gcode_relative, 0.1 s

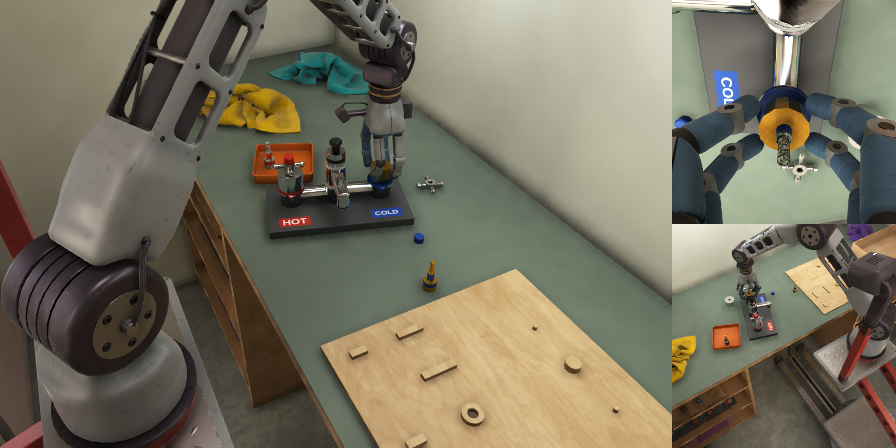R 830 296 85, 0 0 -100, 23 97 0, 35, tips 18 -26 146, 18 25 146, -18 25 147, -18 -26 146. Base. Camera 348 -484 690, 34 69 -64, 90 -44 -1

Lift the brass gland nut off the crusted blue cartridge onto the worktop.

G91 G1 X0.0 Y0.0 Z0.0 A0.0 B0.0 C-11.8 S35.0
